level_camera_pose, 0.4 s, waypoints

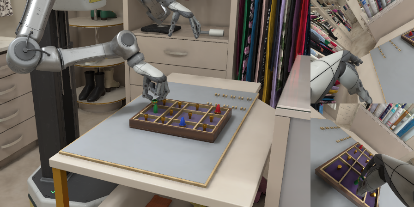R -2 481 1311, 0 100 0, 95 0 -32, 7, tips 17 34 123, 18 66 124, 7 48 68, -11 47 60. L 125 321 1722, 0 100 0, -98 0 20, 104, tips 9 10 133, 25 -112 135, 6 -113 135, -11 -113 131. Base. Camera 563, 0 35 94, 100 0 0
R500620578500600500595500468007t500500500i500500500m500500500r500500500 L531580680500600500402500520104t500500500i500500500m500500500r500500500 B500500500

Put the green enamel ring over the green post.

R500624578500600501595501468000t501508497i502491496
